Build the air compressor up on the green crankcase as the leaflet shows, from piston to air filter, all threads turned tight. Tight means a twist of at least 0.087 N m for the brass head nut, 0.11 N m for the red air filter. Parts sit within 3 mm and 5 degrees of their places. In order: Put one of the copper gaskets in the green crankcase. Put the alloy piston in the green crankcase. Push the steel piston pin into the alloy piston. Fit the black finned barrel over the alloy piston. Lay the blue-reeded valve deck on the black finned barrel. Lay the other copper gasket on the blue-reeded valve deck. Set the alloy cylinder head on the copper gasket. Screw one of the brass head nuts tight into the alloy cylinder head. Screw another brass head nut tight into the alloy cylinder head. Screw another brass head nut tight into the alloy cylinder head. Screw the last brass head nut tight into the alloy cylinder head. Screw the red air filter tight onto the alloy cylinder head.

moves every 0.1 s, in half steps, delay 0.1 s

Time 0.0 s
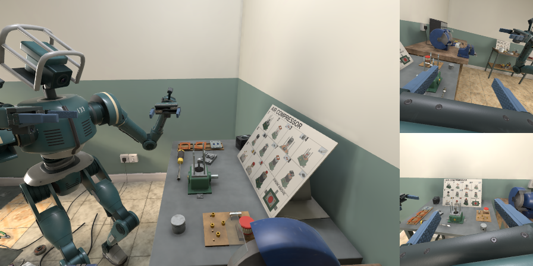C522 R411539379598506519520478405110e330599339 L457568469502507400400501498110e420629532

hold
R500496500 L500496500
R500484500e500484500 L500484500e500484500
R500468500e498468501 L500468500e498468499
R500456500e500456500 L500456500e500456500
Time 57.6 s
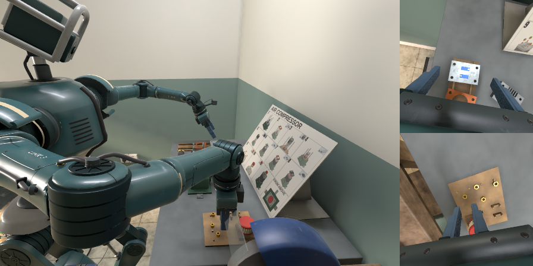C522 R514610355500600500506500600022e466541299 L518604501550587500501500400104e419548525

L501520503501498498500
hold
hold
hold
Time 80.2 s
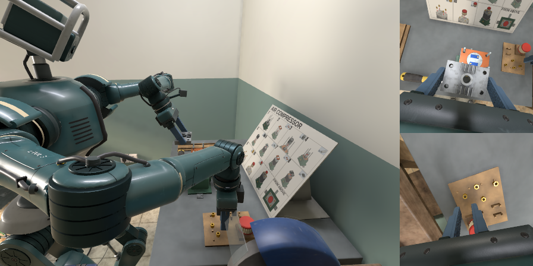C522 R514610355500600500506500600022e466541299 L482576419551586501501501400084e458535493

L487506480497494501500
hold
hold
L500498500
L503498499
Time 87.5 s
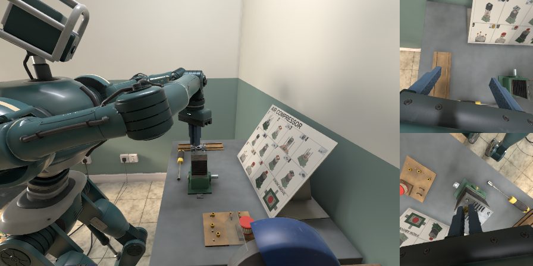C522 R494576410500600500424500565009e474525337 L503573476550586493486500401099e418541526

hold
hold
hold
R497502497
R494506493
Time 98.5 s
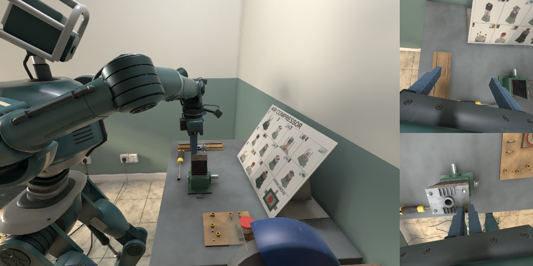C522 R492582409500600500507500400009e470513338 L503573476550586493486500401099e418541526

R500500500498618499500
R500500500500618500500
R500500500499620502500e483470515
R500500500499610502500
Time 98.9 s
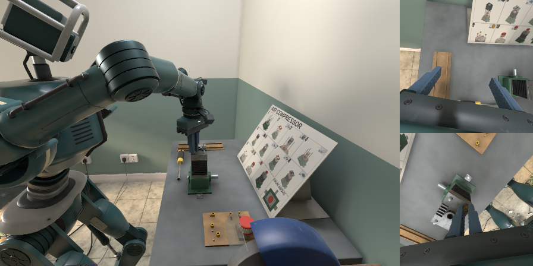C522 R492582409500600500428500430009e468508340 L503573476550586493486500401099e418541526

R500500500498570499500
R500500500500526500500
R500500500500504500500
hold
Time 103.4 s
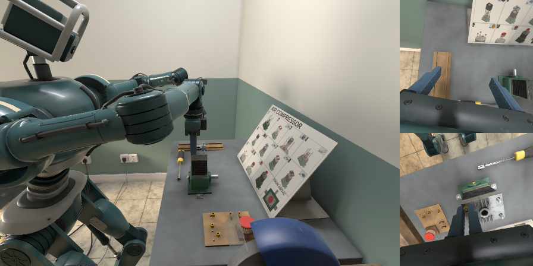C522 R492582409500600500523500597009e474526336 L503573476550586493486500401099e418541526

R500500500498618499500e495480502
R500500500500618500500
R500500500500618500500
R500500500500620500500
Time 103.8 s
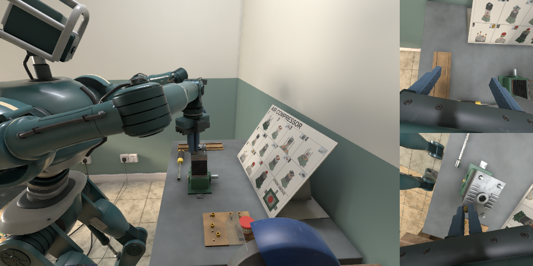C522 R492582409500600500589500545009e473522336 L503573476550586493486500401099e418541526

R500500500499618502500
R500500500499616502500e494478504
R500500500498620499500
R500500500498618499500
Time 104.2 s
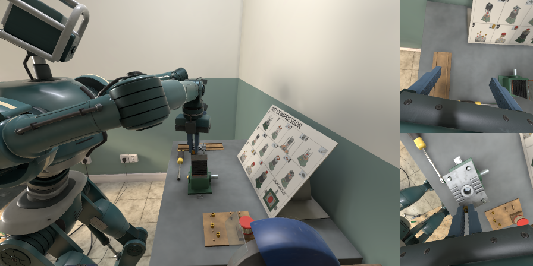C522 R492582409500600501595501470009e473520337 L503573476550586493486500401099e418541526

R500500500499618502500
R500500500499618502500
R498500499500618500500
R500500500498618499500e488472508
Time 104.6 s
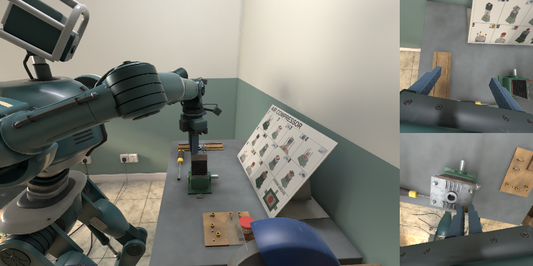C522 R492582409500600500539500408009e471515338 L503573476550586493486500401099e418541526

R498500499497618501500
R500500500499618502500
R500500500500618500500
R500500500498618499500
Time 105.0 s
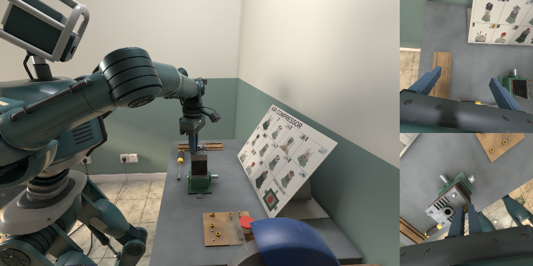C522 R492582409500600500445500417009e468509340 L503573476550586493486500401099e418541526

R500500500498610499500
R500500500500570500500
hold
hold
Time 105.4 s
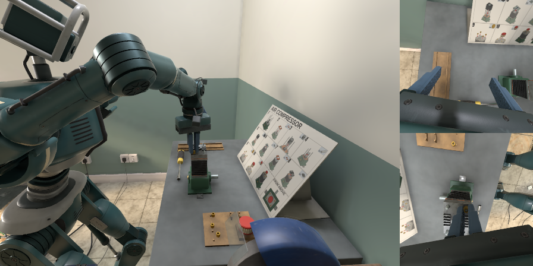C522 R492582409500600500406500466009e467505342 L503573476550586493486500401099e418541526

hold
R500500500500500500510
R500500500500500500508
hold
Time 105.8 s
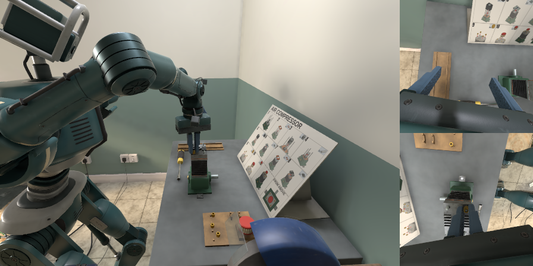C522 R492582409500600500406500466015e467505342 L503573476550586493486500401099e418541526

hold
R500498500500474500500
R500498500500428500500
R500498500500394500500e510518491
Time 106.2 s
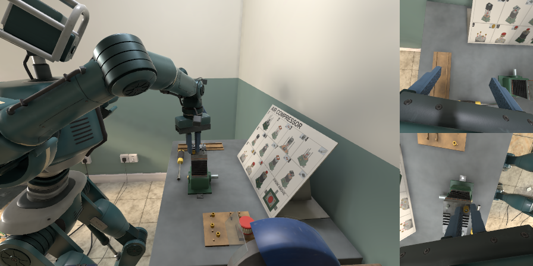C522 R492582409500600500412500453017e467506341 L503573476550586493486500401099e418541526

R500500500500384500500
R500498500500382500500
R501500498500382500500
R500500500500384500500
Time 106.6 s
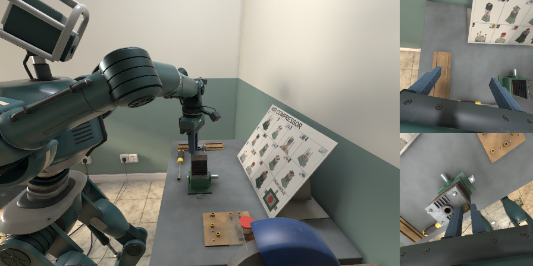C522 R492582409500600500478500403017e469511339 L503573476550586493486500401099e418541526

R500502500502382501500
R500500500502382501500
R500500500500380500500
R500500500501382498500e505514498
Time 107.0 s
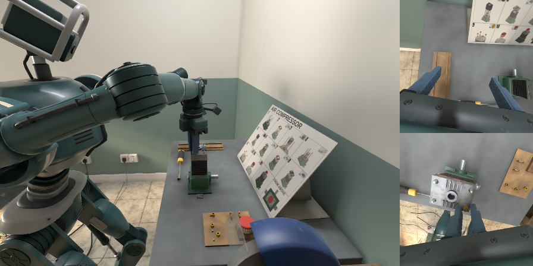C522 R492582409500600500568500427017e472518337 L503573476550586493486500401099e418541526

R500502500501382498500
R500500500502382501500
R500500500502382501500
R500500500500382500500
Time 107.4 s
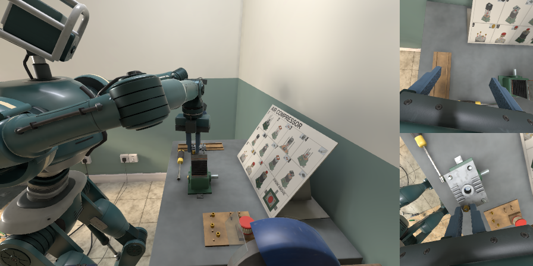C522 R492582409500600500600500506017e473521336 L503573476550586493486500401099e418541526

R500502500500382500500
R499500502500382500500
R500500500500384500500e502510501
R500500500502382501500
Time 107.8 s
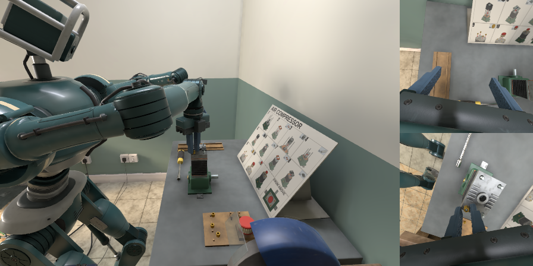C522 R492582409500600500560500580017e474525336 L503573476550586493486500401099e418541526

R500500500502382501500
R500500500501382498500
R500500500501382498500
R500502500500382500500
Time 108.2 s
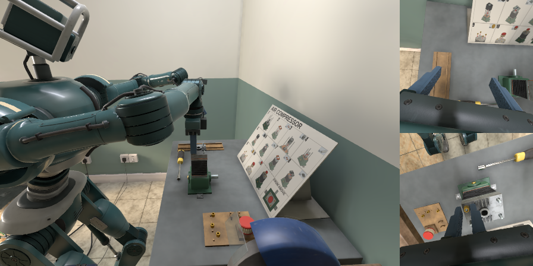C522 R492582409500600500488500599017e474527336 L503573476550586493486500401099e418541526

R500502500500382500500
R500502500500408500489e500502500
R500500500500454500500
hold
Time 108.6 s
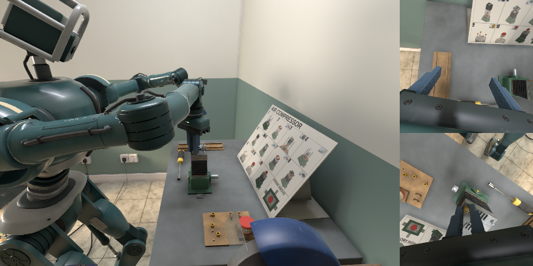C522 R492582409500600500424500565010e475529336 L503573476550586493486500401099e418541526

hold
R500500500500526500500
R500500500500572500500
R500500500500606500500
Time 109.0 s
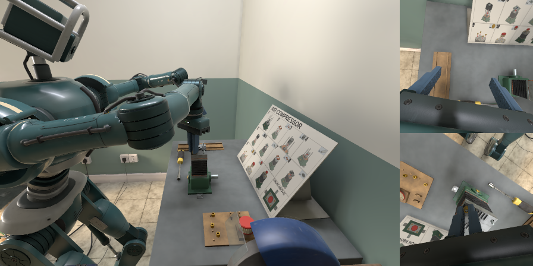C522 R492582409500600500433500574009e475529336 L503573476550586493486500401099e418541526

R500500500500618500500
R500500500500620500500
R500500500500618500500
R500500500499618502500e497482503
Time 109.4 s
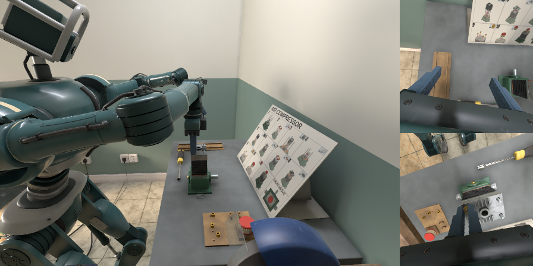C522 R492582409500600500524500597009e474527336 L503573476550586493486500401099e418541526

R501500498499618502500
R501500498498620499500
R501500498498618499500
R501500498500616500500
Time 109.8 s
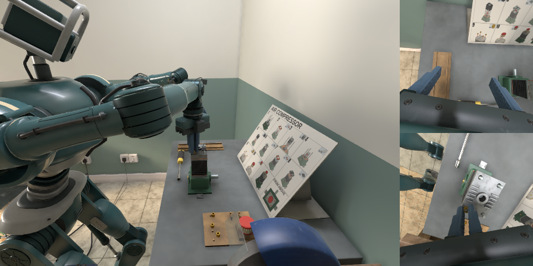C522 R492582409500600500590500544009e474523336 L503573476550586493486500401099e418541526

R501500498500618500500
R501500498497618501500e494478504
R501500498497618501500
R501500498498618499500
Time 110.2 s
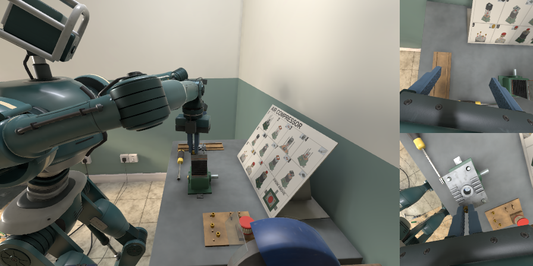C522 R492582409500600500595500470009e473521336 L503573476550586493486500401099e418541526

R499500497498618499500
R499500497499618502500
R498500499499618502500e491474507
R498500499497618501500
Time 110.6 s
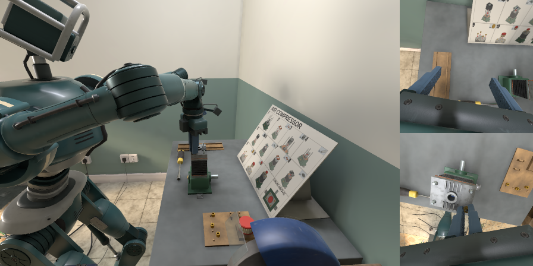C522 R492582409500600501528501404009e471515337 L503573476550586493486500401099e418541526

R498500499497618501500
R498500499498618499500
R498500499498618499500
R498500499499618502500
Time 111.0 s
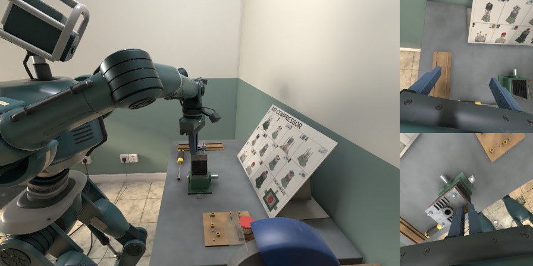C522 R492582409500600500445500417009e469510339 L503573476550586493486500401099e418541526

R500500500499618502500
R500500500499592502500
R500500500500544500500
R500498500500512500500
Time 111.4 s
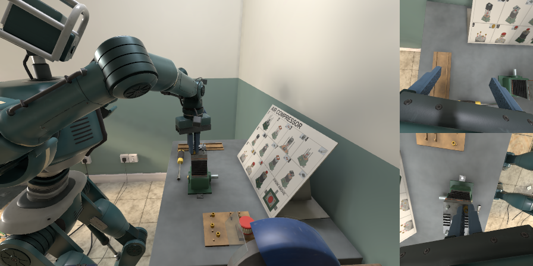C522 R492582409500600500406500465009e467507341 L503573476550586493486500401099e418541526

hold
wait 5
R500496500500500500508
hold
R500498500
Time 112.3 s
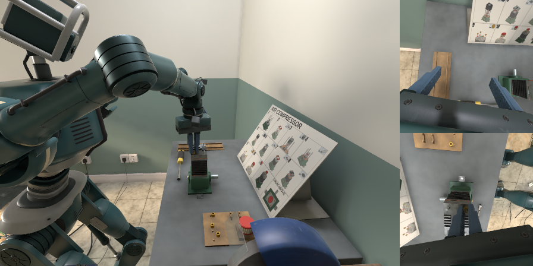C522 R492582409500600500406500466016e467506341 L503573476550586493486500401099e418541526

hold
R500502500500474500500
R500498500500428500500
R500498500500394500500
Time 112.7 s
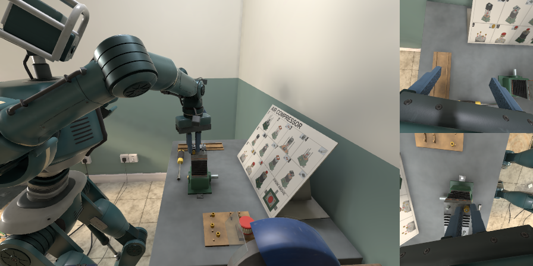C522 R492582409500600500409500459017e467507341 L503573476550586493486500401099e418541526

R500498500501382498500e509520493
R500500500501382498500
R498500499500382500500
R500502500500382500500
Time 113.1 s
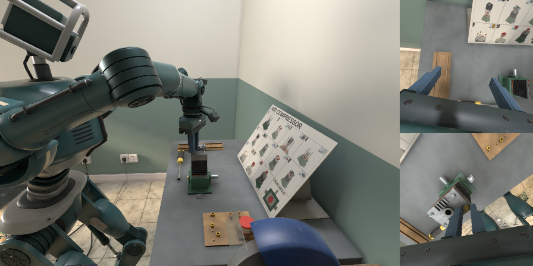C522 R492582409500600500467500406017e470511339 L503573476550586493486500401099e418541526

R500502500500382500500
R500500500500384500500
R500500500500384500500
R500500500502382501500e505516493
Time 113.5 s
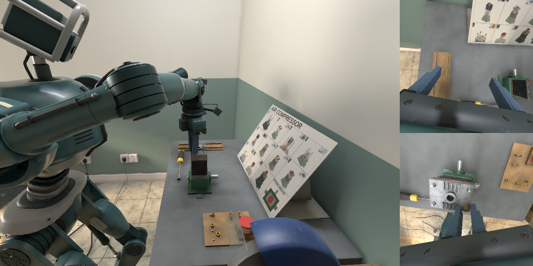C522 R492582409500600500551500414017e472517337 L503573476550586493486500401099e418541526

R500500500502382501500
R500500500500382500500
R500500500501382498500
R500500500502382501500
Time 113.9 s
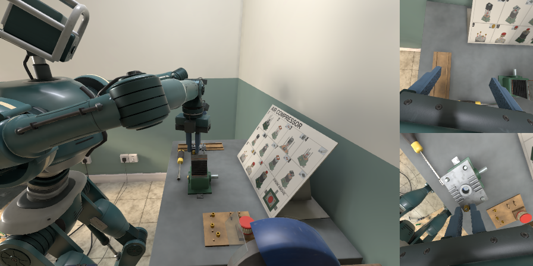C522 R492582409500600500599500484017e473521337 L503573476550586493486500401099e418541526

R500502500500380500500
R500500500500382500500
R500500500500382500500e502508501
R500500500502382501500
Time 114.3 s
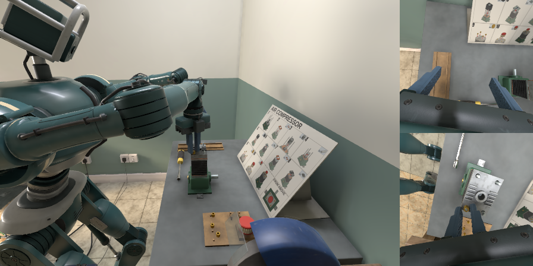C522 R492582409500600500576500565017e474525336 L503573476550586493486500401099e418541526

R500500500502382501500
R500500500500382500500
R500500500501382498500
R499502502500382500500
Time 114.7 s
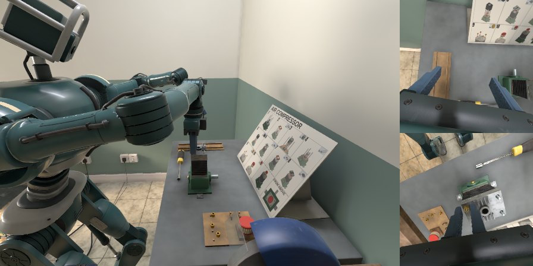C522 R492582409500600500488500599017e475528336 L503573476550586493486500401099e418541526

R500502500500380500500
R500502500500408500489
R500500500500454500500
R500500500
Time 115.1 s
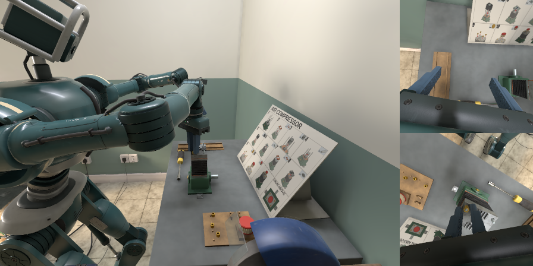C522 R492582409500600500427500569016e475530336 L503573476550586493486500401099e418541526

hold
R500500500500528500500
R500500500500574500500e498486499
R500500500500606500504
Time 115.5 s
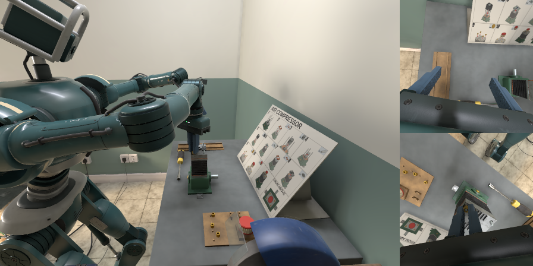C522 R492582409500600500434500575009e475529336 L503573476550586493486500401099e418541526

R500500500500616500500
R500500500500618500500
R500500500500618500500
R500500500500620500500
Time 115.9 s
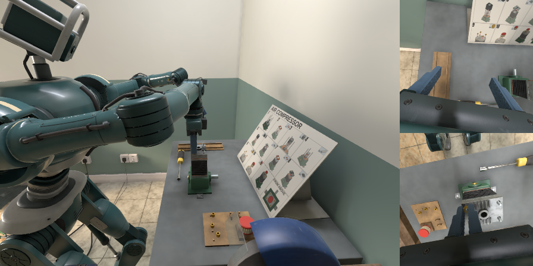C522 R492582409500600500501500600009e475528336 L503573476550586493486500401099e418541526

R500500500500618500500e497484503
R500500500499618502500
R500500500499618502500
R500500500498618499500
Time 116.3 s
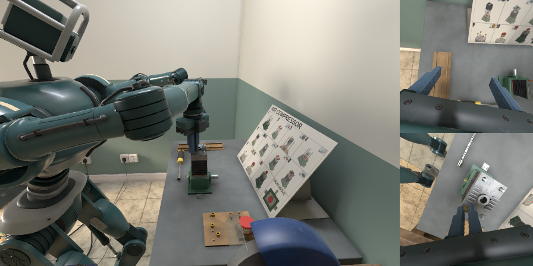C522 R492582409500600500584500554009e474524336 L503573476550586493486500401099e418541526

R500500500498618499500e494478504
R500500500500618500500
R500500500500620500500
R500500500499618502500
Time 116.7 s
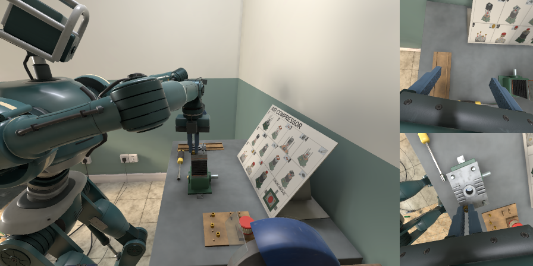C522 R492582409500600500595500470009e473520336 L503573476550586493486500401099e418541526

R500500500499616502500
R500500500498618499500e491474505
R500500500498620499500
R500498500499618502500
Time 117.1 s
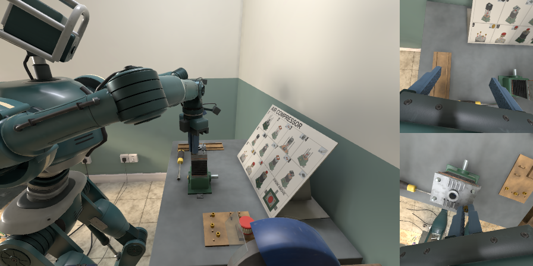C522 R492582409500600500539500408009e471516338 L503573476550586493486500401099e418541526

R500498500499618502500
R500498500498618499500
R500498500498620499500
R500498500500594500500e488474508
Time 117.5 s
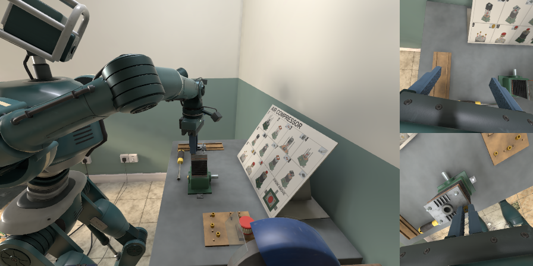C522 R492582409500600500465500406009e470512339 L503573476550586493486500401099e418541526

R500498500500548500500
hold
hold
R500498500500500500510
